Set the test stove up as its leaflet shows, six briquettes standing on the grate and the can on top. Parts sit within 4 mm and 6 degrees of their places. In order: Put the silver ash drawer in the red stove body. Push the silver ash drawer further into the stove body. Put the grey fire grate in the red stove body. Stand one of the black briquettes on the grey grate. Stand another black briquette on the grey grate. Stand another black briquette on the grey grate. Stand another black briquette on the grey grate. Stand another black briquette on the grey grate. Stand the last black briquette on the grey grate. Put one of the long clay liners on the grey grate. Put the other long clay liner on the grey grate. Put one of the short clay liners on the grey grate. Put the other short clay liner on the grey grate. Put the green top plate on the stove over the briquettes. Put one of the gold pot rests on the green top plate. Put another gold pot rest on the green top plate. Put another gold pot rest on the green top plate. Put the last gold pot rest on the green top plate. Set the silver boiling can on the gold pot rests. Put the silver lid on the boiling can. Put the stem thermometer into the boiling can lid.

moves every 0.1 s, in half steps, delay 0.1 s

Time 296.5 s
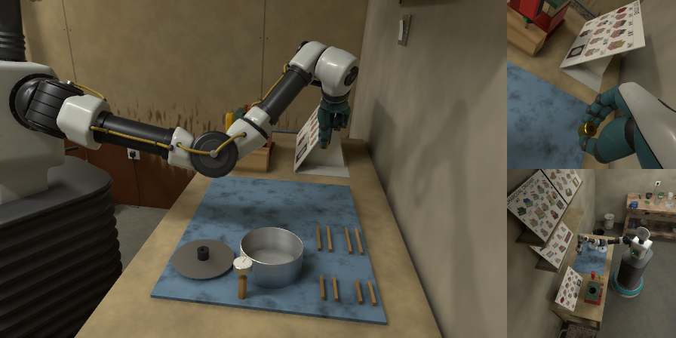C523 R552571472500600500525500597014t515531624i524561625m506561625r490543556l478541551e485567426

R465444594500504500500
R462450596500506500500i499496499
R460456598499506498500
R459460599499506498500
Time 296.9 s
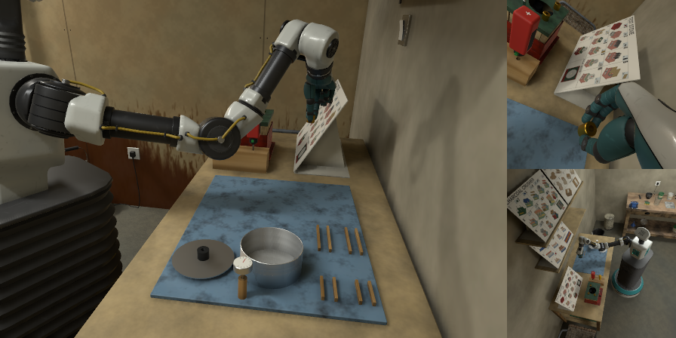C523 R545560492500600500528500596014t515532624i524561625m506561625r490543556l478541551e484564447

R456464598500506500500
R453468598500506500500
R449474598502506499500
R445480601502506499500
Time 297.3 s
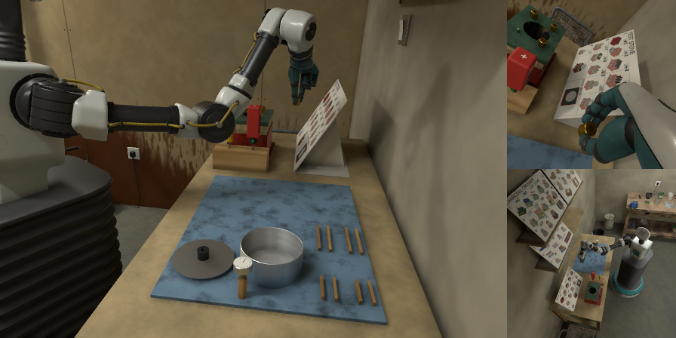C523 R536553514500600500533500594014t515532624i524561625m506561625r490543556l478541551e479560466

R444486599499506498500
R443490597499506498500
R439496595500506500500
R436502595502506499500
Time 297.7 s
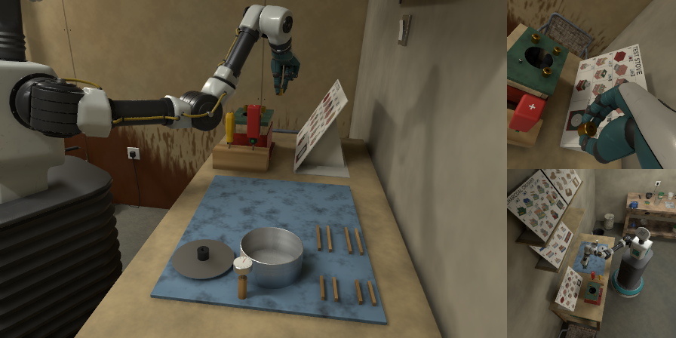C523 R524552535500600499537500593014t515532624i524561625m506561625r490543556l478541551e469557482

R436508590502506499500
R434516591500506500500
R435524589500506500500
R435530586500506500500
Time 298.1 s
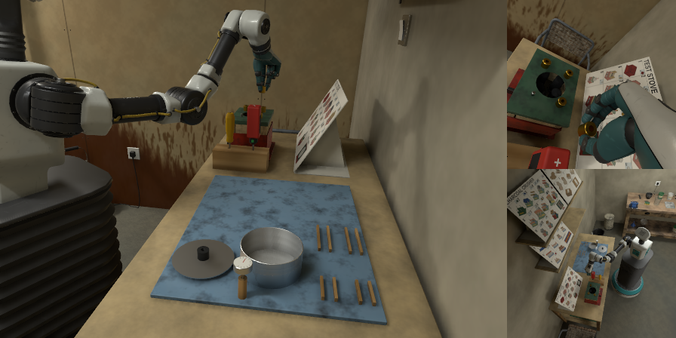C523 R511555555500600500541500591014t515532624i524561625m506561625r490543556l478541551e458557494

R436540580500506500500
R440552575502504499500
R448560562502504499500
R461564546
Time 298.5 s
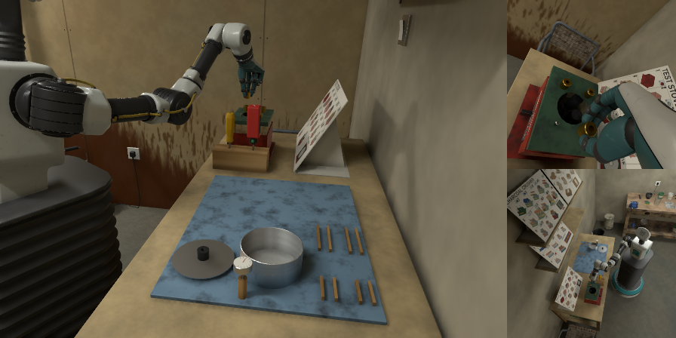C523 R499565572500600500545500590014t515532624i524561625m506561625r490543556l478541551e446560501

R475556527499502498500
R486544512
R495526503
R497510499
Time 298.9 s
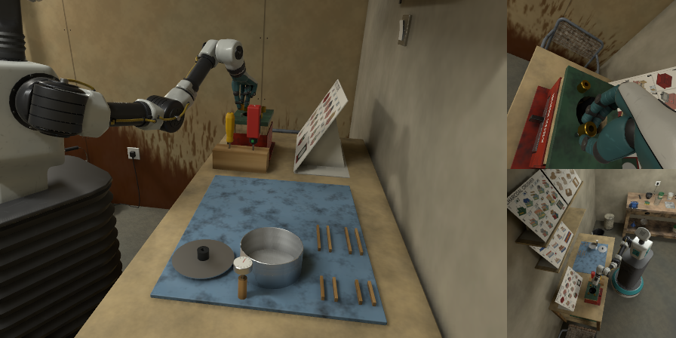C523 R494577577500600499546500589014t515532624i524561625m506561625r490543556l478541551e440566503

hold
hold
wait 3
R499496498
hold
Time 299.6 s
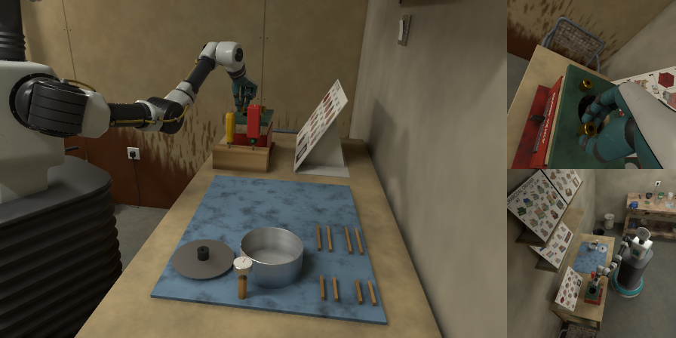C523 R495577577500600500546500589014t515532624i524561625m506561625r490543556l478541551e440568503

hold
hold
R499504498503500501500
R501510497
R501514497503502501500
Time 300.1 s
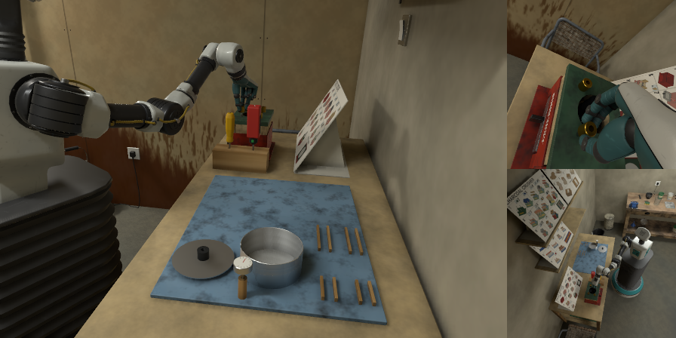C523 R495578577500600501546499589014t515532624i524561625m506561625r490543556l478541551e440568503

R499512498
R496510498500500500500
R496508501
R496508501
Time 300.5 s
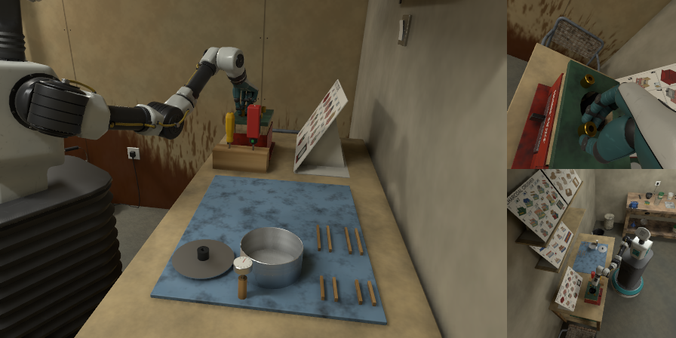C523 R495581577500600501546499589014t515532624i524561625m506561625r490543556l478541551e440571502

R497506499m500493497
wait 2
Rt500505499i500498500m500496499
Rt499500500i500499500m499500500
Rt500498500i500502500m500502500
Rt500496500i500505500m500504500
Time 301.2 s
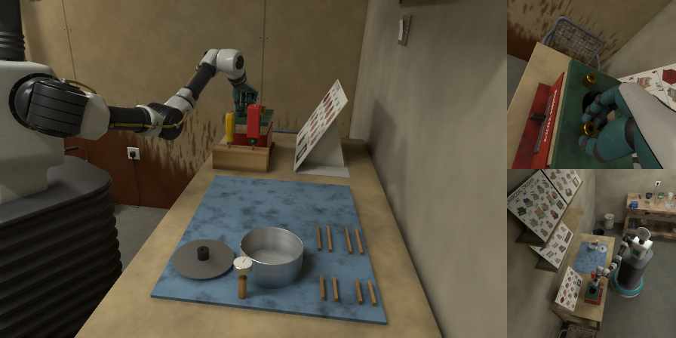C523 R495583577500600501546499589016t514530624i524561625m506561626r490543556l478541551e439572502

Rt500494500i500508500m500508500r500499502l500499501
Rm500507500r500497503l501498505
Rr500498506l500499504
Rt501499500m500501500r500499504l500499503
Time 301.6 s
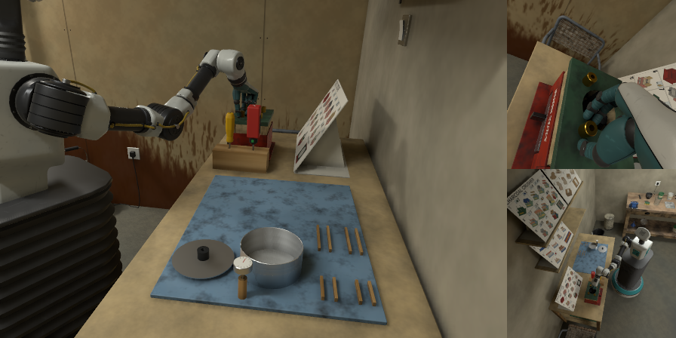C523 R495583577500600501546499589029t514525624i524568625m506569625r490541558l478540553e439572502

R497484499r500500503l500499505
R497464499r500500502l501499504
R503438493500502500500r500500502l501500504
R514422481500506500500r500500502
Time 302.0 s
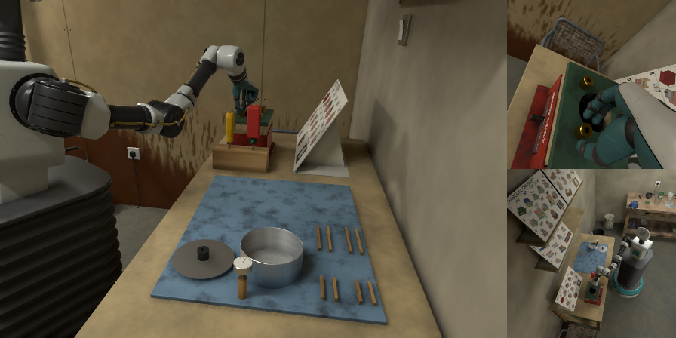C523 R495578577500600501546499589030t515524624i524569625m506569625r490540563l479539558e440570502

R526420470500510500500r500500502
R534432465500514500500r500500502
R534450465497514499500r500500502
R528466471499510498500
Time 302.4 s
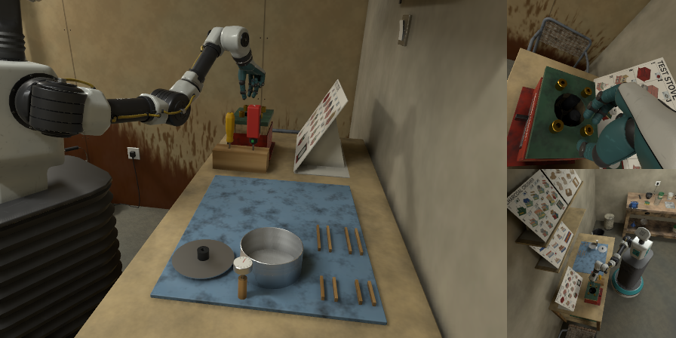C523 R502564571500600501554499584030t515524624i524569625m506569625r490540565l479539560e445561502

R516480481500506500500
R504490492
hold
hold
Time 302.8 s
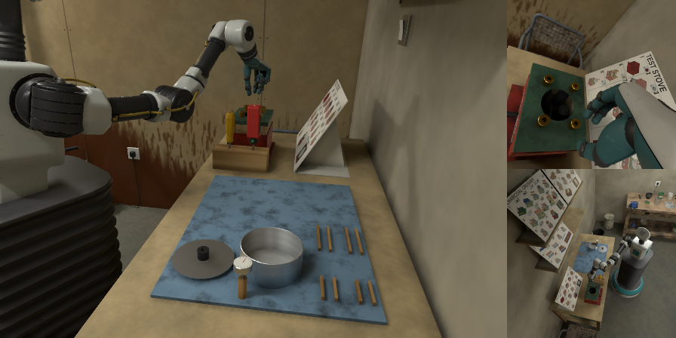C523 R505561567499600501557500582030t515524624i524569625m506569625r490540566l479539560e448558501

Ri500501500
Rt500493501i500510500m500504500r500500501
Rt499474501i500528498m500518500r499502514l500499505
Rt499455494i498546490m499537496r497523541l499506529
Rt500449482i497545485m498550486r496565545l494539545
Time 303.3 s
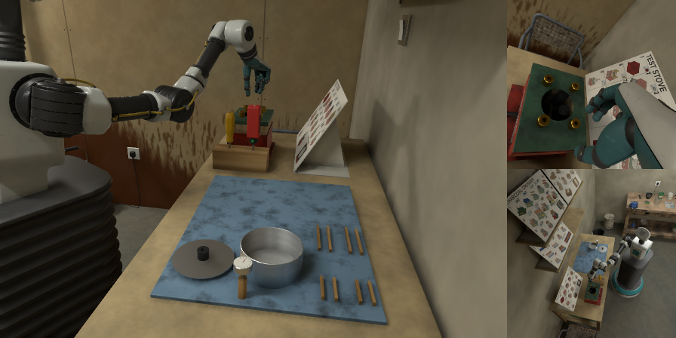C523 R505561567500600501557500582059t514509626i524587625m506580626r490540574l479538563e447558501

Rt500463481i497534483m498543483r496586524l491580524
Rt499481487r500569500l491576500
Rt500492493m500511493r502528492l495547481
Rt501498497r502511493l499516485
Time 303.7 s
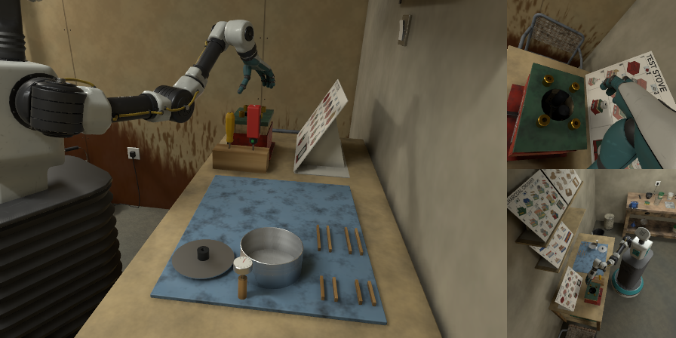C523 R505561567499600501556500583096t514465608i521628607m504628609r486625609l470615594e447558501

Rl500507492 B500500499
Rr500505497 B497499494
B493499483
B488498471
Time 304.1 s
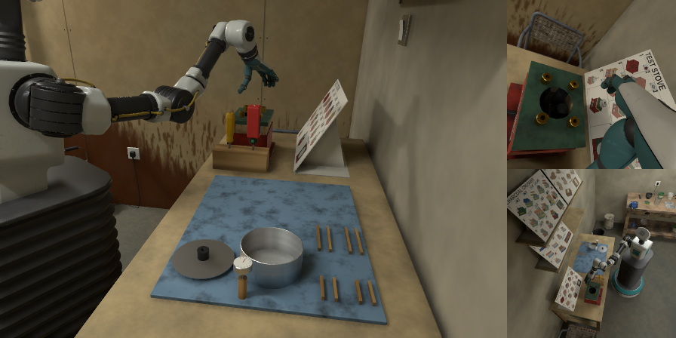C523 R507561565499600501558500582096t515464607i521629607m504630608r488631604l469625584e448558500

B482497459
B478497449
B475497441
B471496433
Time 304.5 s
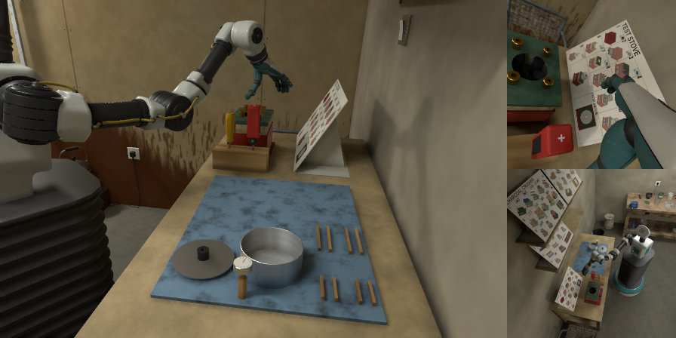C523 R516560537500600501568499573096t515464607i521629607m504630608r488631604l469625583e449559483

B469496427
B468496424
B467496422
B467496424
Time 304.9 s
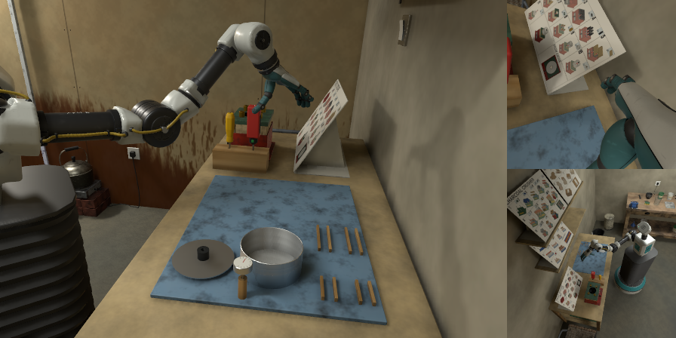C523 R524561490500600501583500556096t515464607i521629607m504630608r488631604l469625583e447558453

B468496427
B471496432
B474497438
B477497447
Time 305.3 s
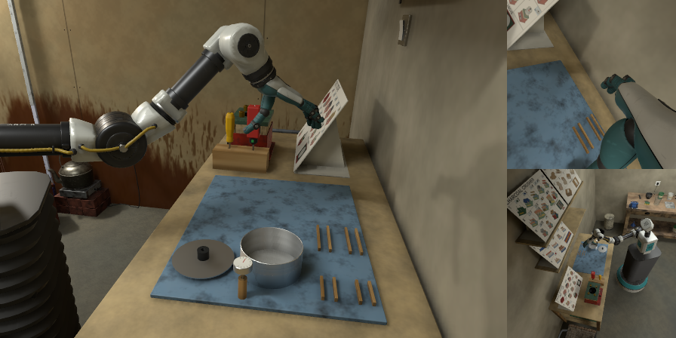C523 R521560443500600501593499537096t515464607i521629607m504630608r488631604l469625583e438558423

B482497457
B487498468
B492499480
hold
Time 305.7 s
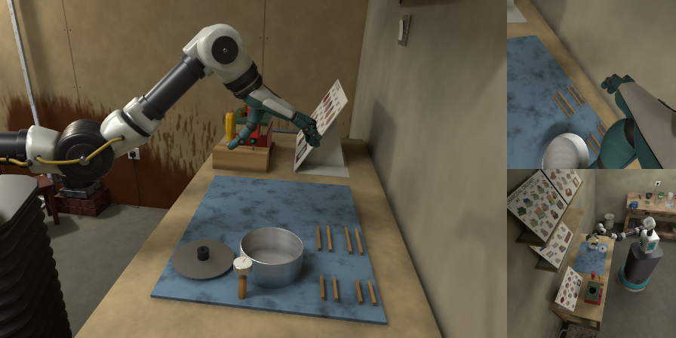C523 R515561418500600501597499526096t515464607i521629607m504630608r488631604l469625583e429558406

hold
hold
hold
hold
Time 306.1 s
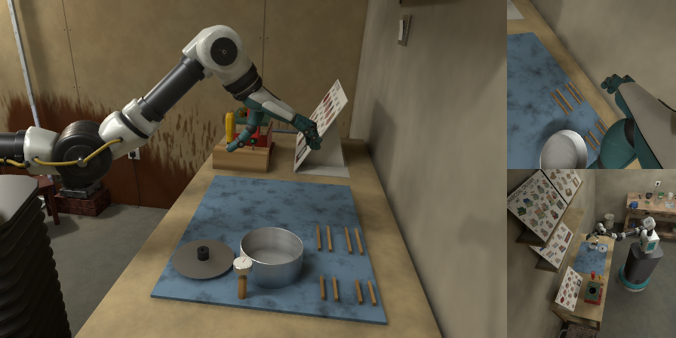C523 R516561417500600501597500525096t515464607i521629607m504630608r488631604l469625583e428558404

hold
hold
R498498501
hold
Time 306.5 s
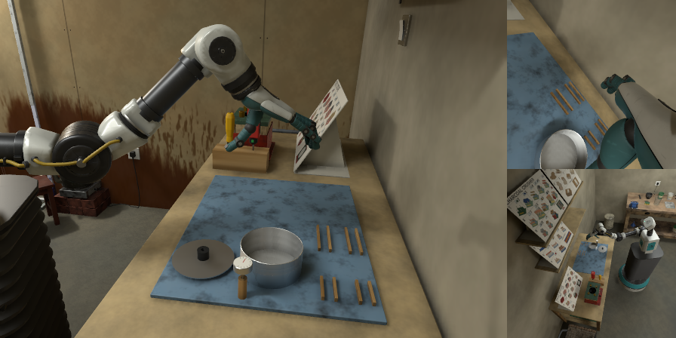C523 R515561417500600501597500525096t515464607i521629607m504630608r488631604l469625583e428558404

hold
hold
R498512487500504500500
R500532471500508500500
R501560463500510500500
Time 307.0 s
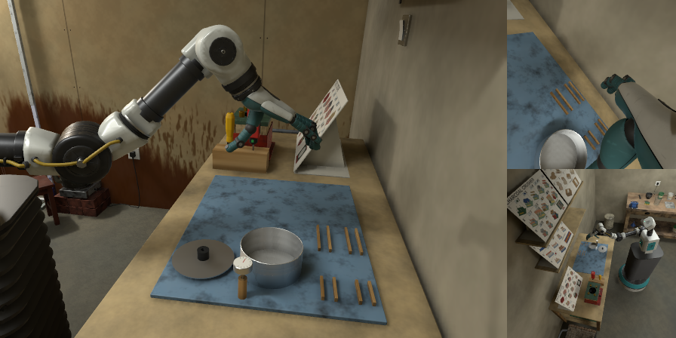C523 R515562416500600501597499525096t515464607i521629607m504630608r488631604l469625583e428559404

R502578464497508499500
R502594467497508499500
R501598473500508500500
R500596478500506500500
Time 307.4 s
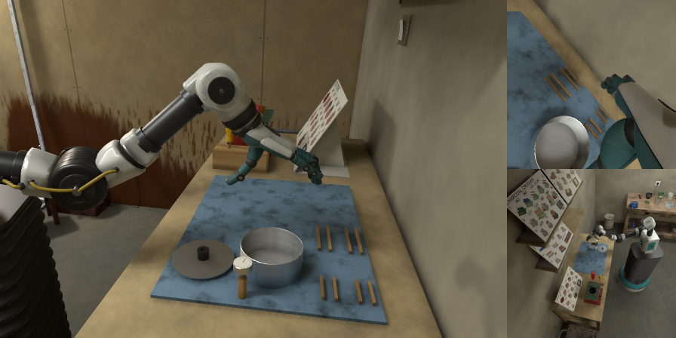C523 R516578408500600500598500518096t515464607i521629607m504630608r488631604l469625583e426572400

R498584487
R497568492
R498550497500502500500
R497524499
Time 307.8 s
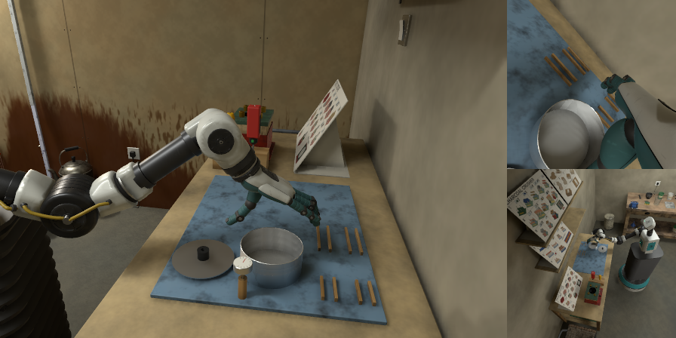C523 R517597404500600500599500516096t515464607i521629607m504630608r488631604l469625583e422584397

hold
R498496501
hold
R498498501
R497510502
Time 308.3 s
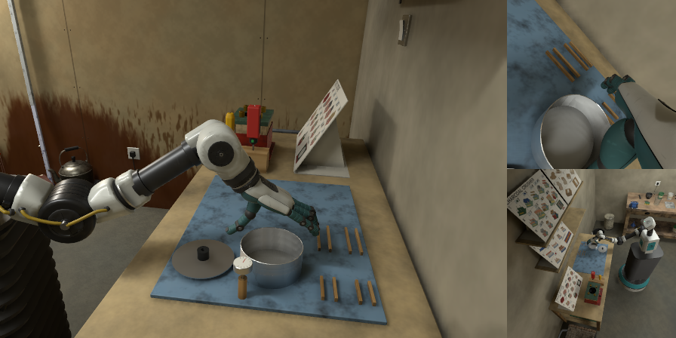C523 R517601404500600500599500515096t515464607i521629607m504630608r488631604l469625583e421585397

R496524501
R496532501
R498530501
R498524501
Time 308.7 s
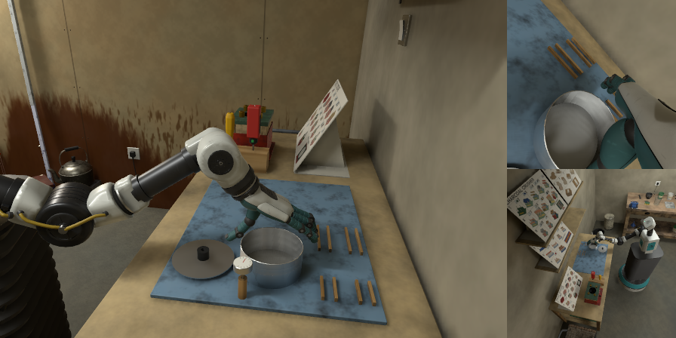C523 R517605404500600500599500515096t515464607i521629607m504630608r488631604l469625583e420588397

R497518502
hold
hold
hold
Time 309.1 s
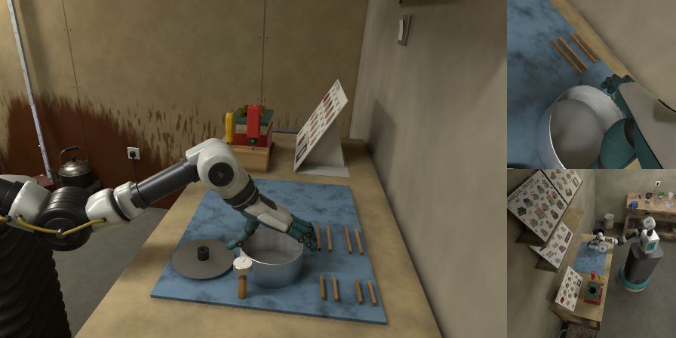C523 R517610404500600500599500515096t515464607i521629607m504630608r488631604l469625583e419590396

Rt500504505i500495505m500495505r500495505l502496505
hold
Rt500504504m500495504r500495504l502496505
Rt500504502i500495504m500494504r500494504l501495505
Rt500503502i500495504m500494504r500494504l501495505
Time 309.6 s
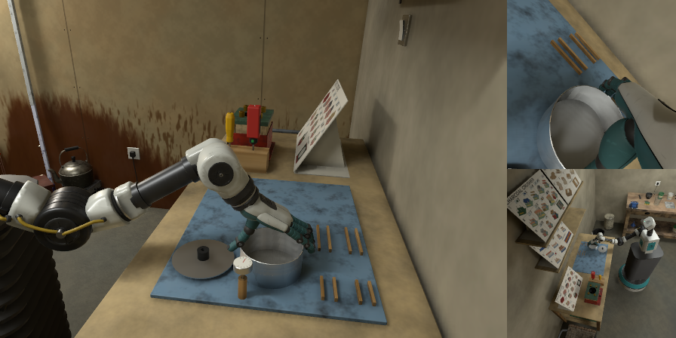C523 R517610404500600500599500515096t515468611i521625611m504626613r488626609l471621588e419589396

Rt500503502i500495504l501495504
Rt500502502i501500500m500496504r500496503l500496503
R497498499t500502502i500501499m500496504r500496503l500496503
Rt500503502m500495504r500496503
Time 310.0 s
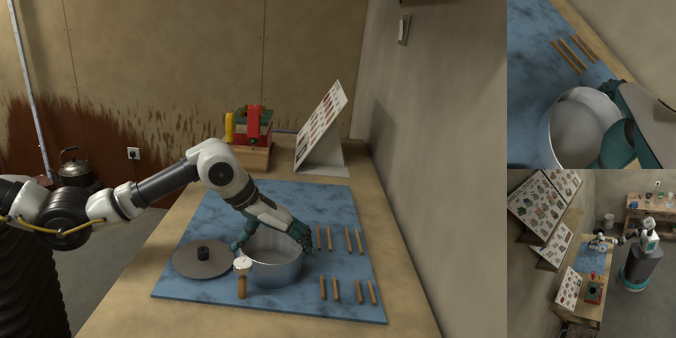C523 R517610404500600500599500515096t515472614i521621615m504620617r488620613l472615594e419589396

Rt500504502m500498500r500496503l500496504
Rr500496503l500494505
Rt499505502i500496502m500496501l500499501
Rt500511504i500493503m500493502
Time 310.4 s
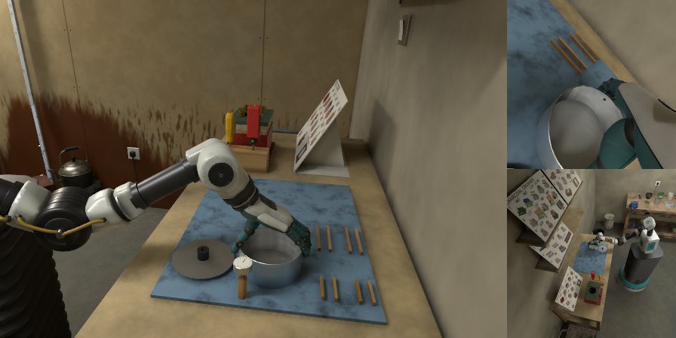C523 R517610404500600500599500515096t516475616i521623613m504618618r488615617l472610598e418590396

Rt500516506i500491504m500491503r500497501
Rm500491503r500496501
Rt500515505i499492504m500490503l500499501
R497486502t499514505
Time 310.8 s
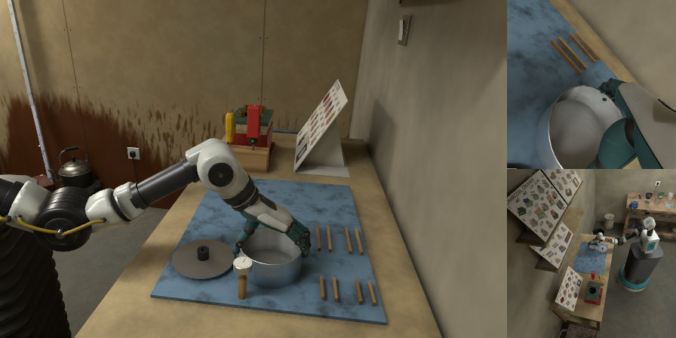C523 R517610404500600500599500515096t516478617i521620615m504617619r488614618l472611597e418590396

R497468502m500490503
R498442501
R498418501
R497400502
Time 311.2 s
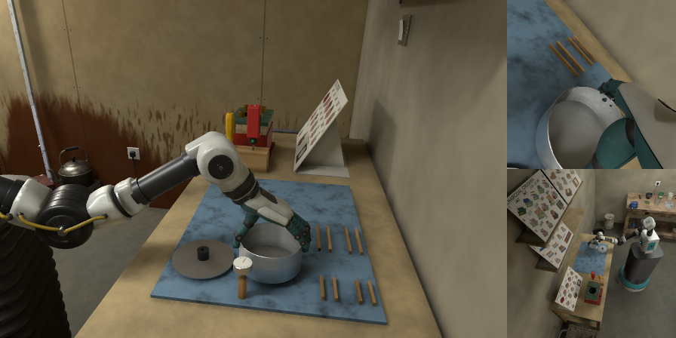C523 R517605404500600500599500515096t516478617i521619615m504617620r487613618l472610598e420587397

R497390502
R498384501t498513504
R498384501498498501500
R500382500
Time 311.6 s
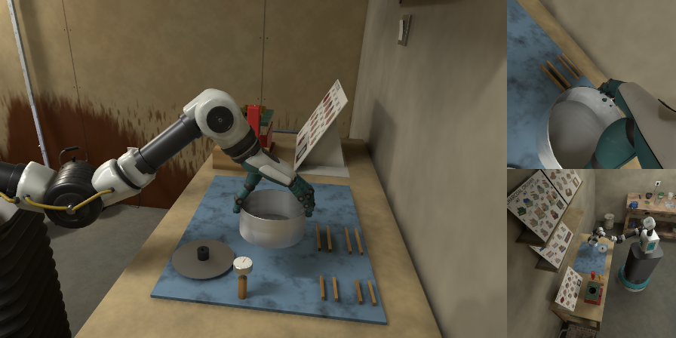C523 R517583404500600500599500515096t516479618i521619615m504617620r487613618l472610598e425576398

R499382498500498500500
R499386498t497512504m501489502r501497501
R499398498499496498500
R499416498499496498500
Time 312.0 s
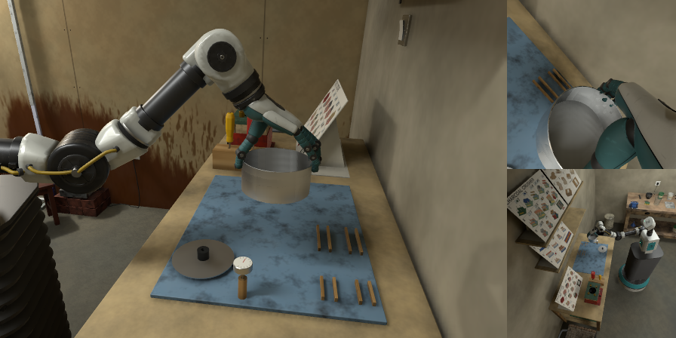C523 R517559403500600500599500516096t516479618i521619615m504617620r487613618l472610598e430558398

R499440496502496499500
R501462497502496499500
R499482498
R497492502
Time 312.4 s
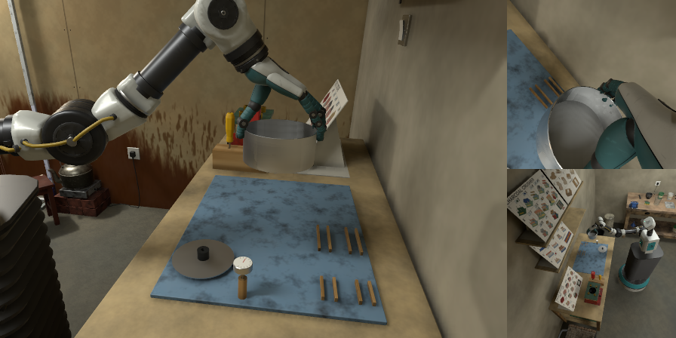C523 R518547402500600500598500519096t516479618i521619615m504617620r488613618l472610598e431545397

hold
hold
Rt497511504i499493503m501489503r501497501
hold
B503502506
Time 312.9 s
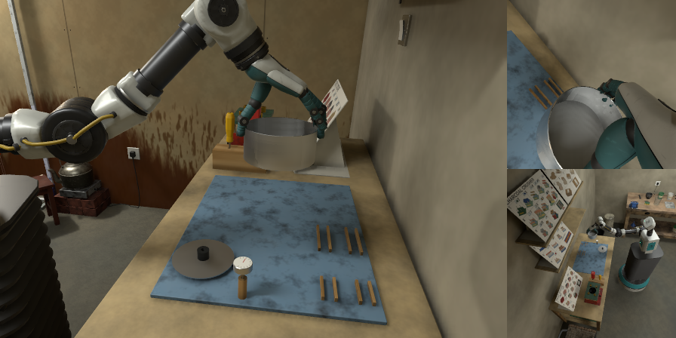C523 R518546402500600500598500519096t515478617i521619615m504617620r488613618l472610598e431545397

B508507517
B513512529
R501498512498500501500 B517516540
B522521551
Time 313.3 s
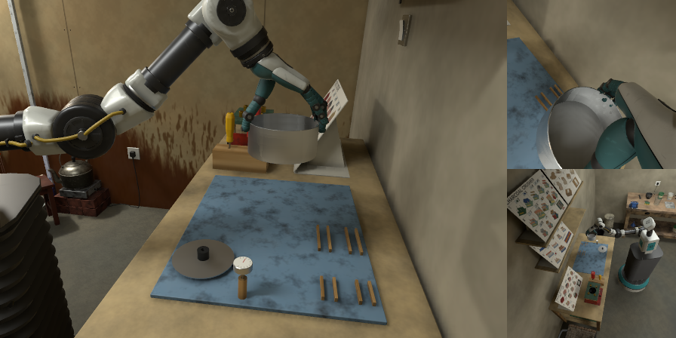C523 R521546414500600501597499524096t515478617i521619615m504616620r488613618l472610598e434545405

B526525560
B529527566
B531530573
B532532576
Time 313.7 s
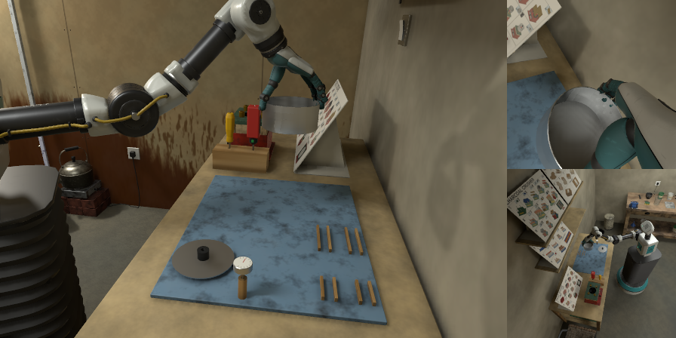C523 R528546460500600500591500540096t515478617i521619615m504616620r488613618l472610598e444545436

B532532576
Rt499511504i498494503m500489503r501496501 B532532576
R495494496 B531531575
B529529569
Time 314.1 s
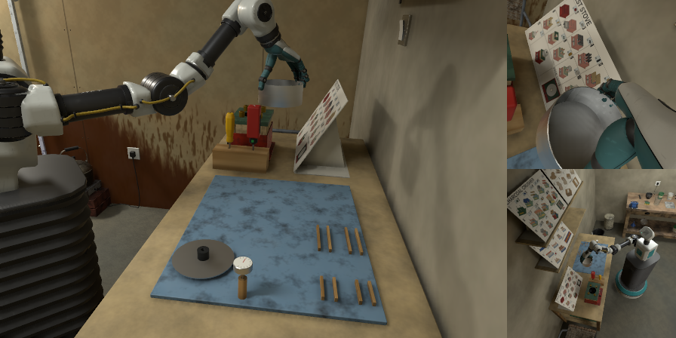C523 R524546521500600500580500560096t515478617i521619615m504616620r488613618l472610598e448545478

B527526563
B523522555
B519518545
B515514534
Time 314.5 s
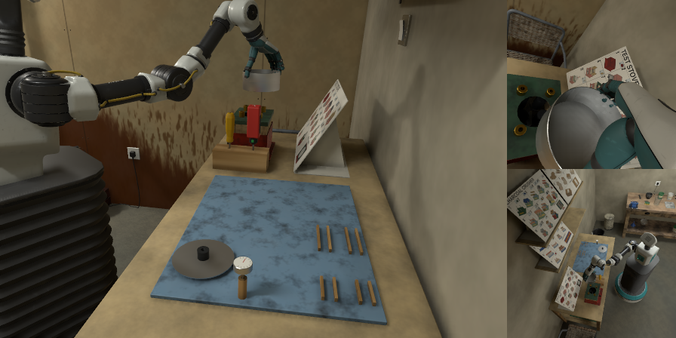C523 R510546571500600500567500575096t515477617i521619615m504616620r488612618l472610598e444545513

B510509522
B504504510
hold
hold
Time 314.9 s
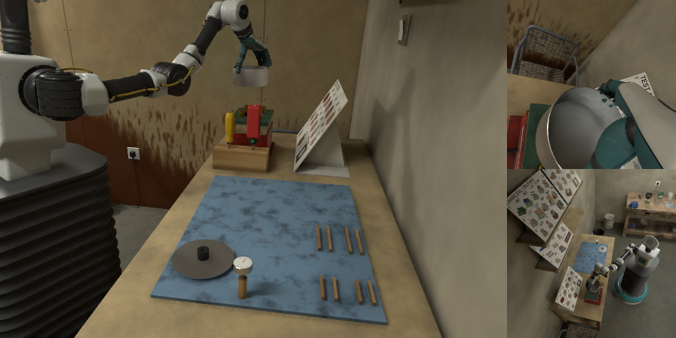C523 R502546588500600500561500579096t516477617i521619615m504616621r488612618l472610598e441545526

hold
hold
Rt497510503i499495502
R496494501
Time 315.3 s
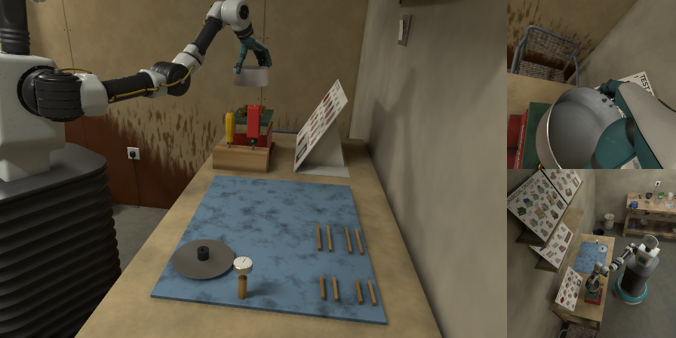C523 R502546587500600500561500579096t516477617i521619616m504616621r488612618l472610598e441545526

hold
hold
hold
hold
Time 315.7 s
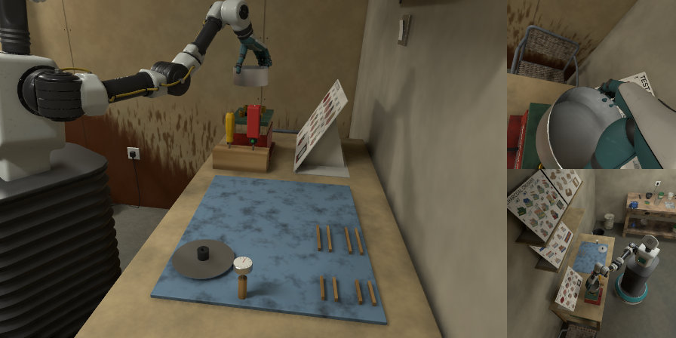C523 R502546588500600500561500579096t515478617i521619615m504616620r488612618l472610598e441545526

R502512496501502502500
R510530493503502501500
R512552492503502501500
R508560494503502501500
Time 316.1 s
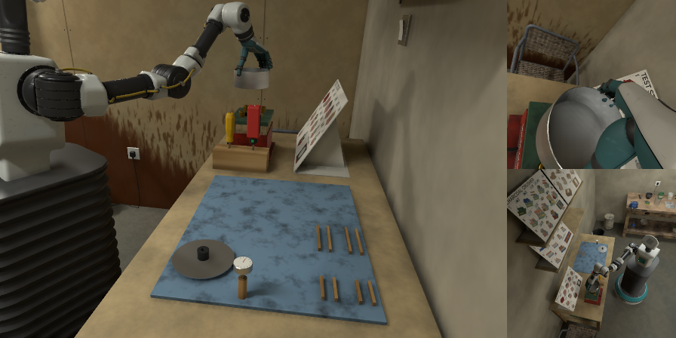C523 R503549587499600501562500579096t515478617i521619615m504616620r488612618l472610598e442548525

R502562496
R499552498501500502500
R497540499
R497526499
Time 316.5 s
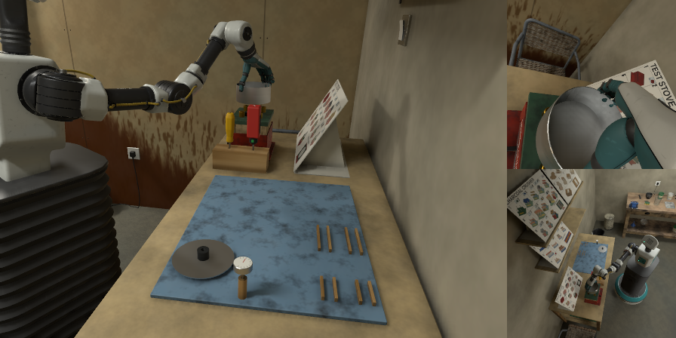C523 R505563586499600502562499578096t515478617i521619615m504616620r488612618l472610598e442560524

R496510498
Rm501488503r501495502
hold
hold
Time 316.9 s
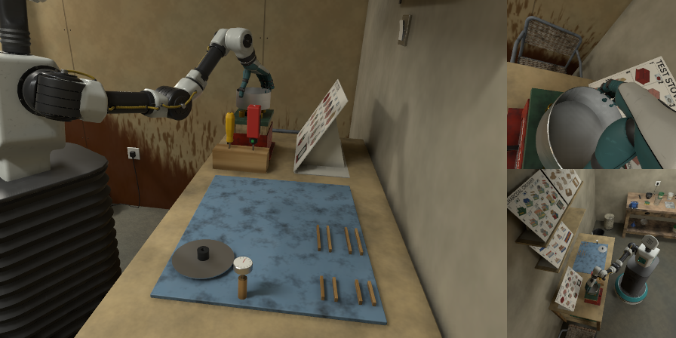C523 R505567586498600502562499578096t515478617i521619615m504616621r488612618l472610598e442563523

R496504501
R496510501
R497512499
R497506499r502494502
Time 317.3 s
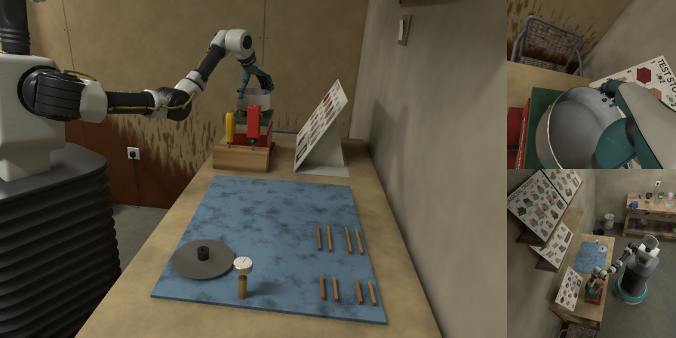C523 R505568586498600502562499578096t515478617i521619615m504616621r488612618l472610598e441564523

hold
R497500499
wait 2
R497496499500500500500
hold
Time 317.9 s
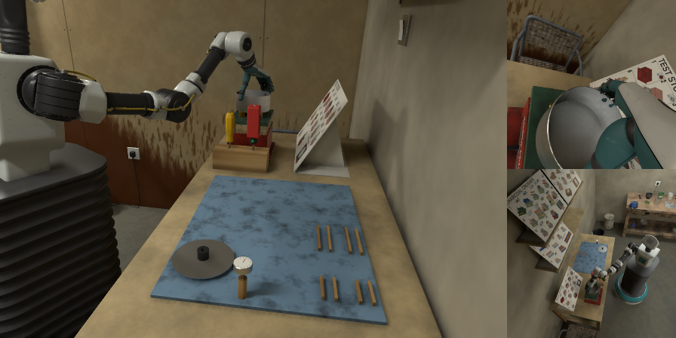C523 R505569586499600503562499578096t515478617i521619615m504616621r488612618l472610598e441565523

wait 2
Rt500506503i499497502m501493502r501496502
Rt500501500i500499500m500499500r500499500
Rt499499500i500502499m500502499r500502499l500502499
Rt504496497i500504496m500504497r500504497l500504497
Rt501492495i500508493m500510491r500512491l500509492
Rt498489490i500509492m500511489l499512488
Ri500506495m500508492r500509493l499509491
